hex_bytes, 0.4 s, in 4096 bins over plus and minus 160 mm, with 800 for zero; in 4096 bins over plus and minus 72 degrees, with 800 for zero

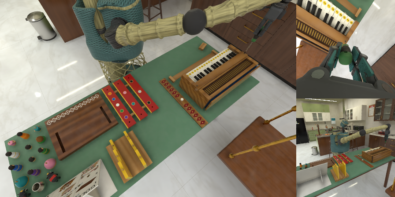R 680 570 792, 0 100 0, 63 0 78, 30. Base. Camera 890, -1 87 49, 100 1 0

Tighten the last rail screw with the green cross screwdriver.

7F082F80B803802D0BFFF800800800
